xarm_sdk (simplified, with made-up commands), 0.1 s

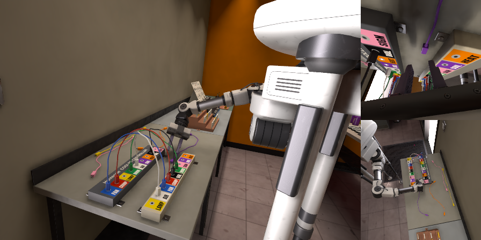R 655 12 62, -33 58 -74, -62 -73 -29, 32. Base. Camera 21 561 449, 71 -65 -27, -66 -75 8
arm.set_servo_cartesian([654.7, 12.2, 61.8, -158.8, 37.1, -27.2])
arm.set_gripper_position(248)
base.move(0.0, 0.0, 0.0)

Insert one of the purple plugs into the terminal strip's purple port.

arm.set_servo_cartesian([655.4, 11.1, 60.9, -166.8, 40.2, -39.7])
base.move(-0.3, 0.1, 0.0)
